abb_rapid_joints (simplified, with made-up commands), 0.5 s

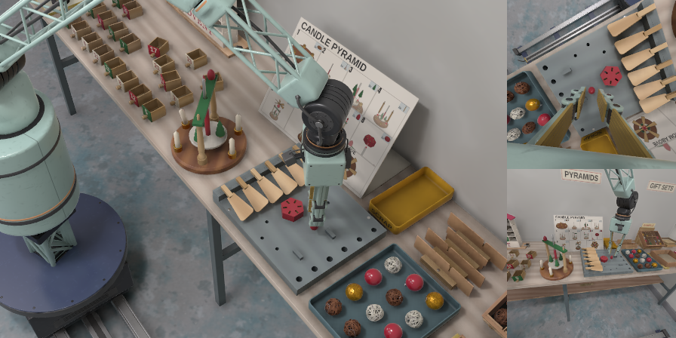R joints 79 45 84 0 51 -24, 200 -869 65, 0 0 -100, 82 57 0, 32. Torso joints 19. Base. Camera -647 -1267 1281, 54 37 -75, 56 -83 -1
MoveAbsJ [78.9,45.4,83.8,0.1,51.0,-24.0], v10, fine, tool0;
g_MoveTo 31.8;
Set_torso [18.9];
Set_base [0.0,0.0,0.0];

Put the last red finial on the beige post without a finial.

MoveAbsJ [78.9,46.7,84.9,0.0,48.3,-23.9], v60, fine, tool0;
Set_base [0.1,0.0,0.0];
